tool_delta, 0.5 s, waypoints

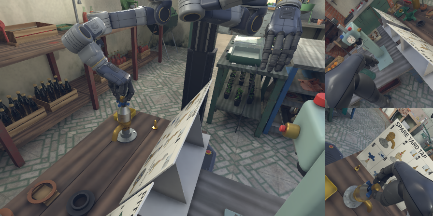R -137 353 585, 1 100 -1, 100 -1 -7, 13, tips 16 33 124, 24 61 125, 7 61 125, -10 43 55, -22 42 51. L 307 171 521, 0 100 0, 41 0 91, 96, tips 15 12 123, 21 -106 124, 4 -106 125, -13 -107 122, -28 -104 102. Base. Camera 546, 2 56 83, 100 -4 0

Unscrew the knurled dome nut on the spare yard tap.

R500501498500501470487t501524490i497486495m500490496r500500500l500500500 L499500500500500500500 B500500500
